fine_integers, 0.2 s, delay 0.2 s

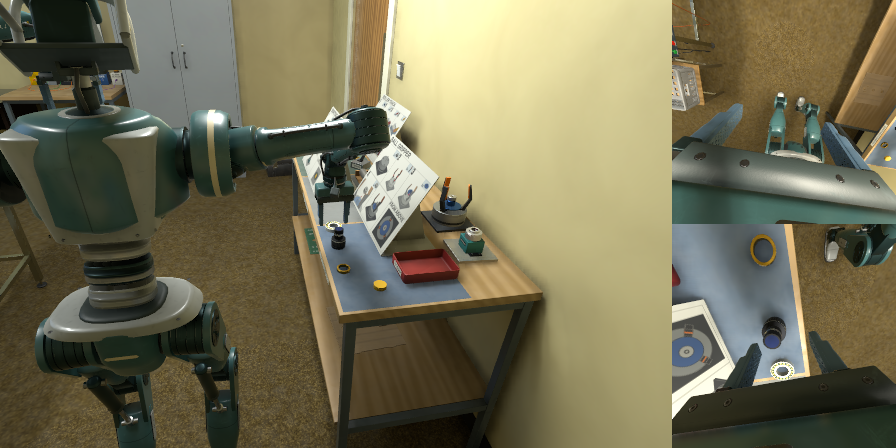R 256 -515 103, 0 0 -100, -5 100 0, 67. L 382 166 420, 0 0 -100, 0 -100 0, 110. Base. Camera -766 -309 684, 85 -18 -50, -19 -98 3
25583,-51471,10262,793,-31403,57,6729,38224,16644,41989,-31415,-18,-14,11000,0,0,0

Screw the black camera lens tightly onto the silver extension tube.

26269,-53313,8860,784,-31405,66,6729,38218,16650,41993,-31416,-18,-15,11000,-1,1,0
